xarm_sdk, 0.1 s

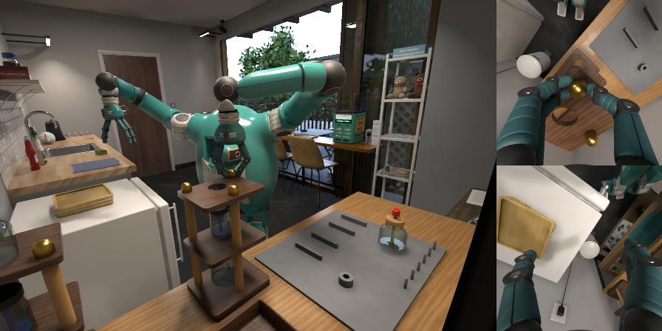R 249 -421 1157, 0 -1 -100, 0 100 -1, 126, tips 0 -75 146, 12 74 147, -12 74 147. L 400 155 1096, 0 0 -100, -13 99 0, 17, tips 0 17 145, 12 -18 146, -12 -17 146. Base. Camera 1029 420 1315, -91 -31 -28, -31 95 -5
right.set_servo_cartesian([249.1, -420.7, 1157.4, -179.7, 0.0, 179.8])
right.set_gripper_position(850)
right.move_thumb(0.0, -74.9, 145.6)
right.move_index(11.5, 73.6, 146.7)
right.move_middle(-11.5, 73.6, 146.7)
left.set_servo_cartesian([399.8, 155.2, 1096.3, 179.8, 0.0, -172.6])
left.set_gripper_position(115)
left.move_thumb(0.0, 16.9, 145.0)
left.move_index(11.5, -17.8, 146.0)
left.move_middle(-11.5, -16.8, 146.0)
base.move(0.0, 0.0, 0.0)

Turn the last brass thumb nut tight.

right.set_servo_cartesian([249.1, -420.8, 1157.4, -179.7, 0.0, 179.8])
left.set_servo_cartesian([400.5, 154.5, 1097.3, 179.8, 0.0, -191.6])
left.set_gripper_position(14)
left.move_thumb(0.0, 0.8, 137.9)
left.move_index(11.5, -5.0, 141.7)
left.move_middle(-11.5, -4.9, 141.8)
base.move(0.1, 0.0, 0.0)
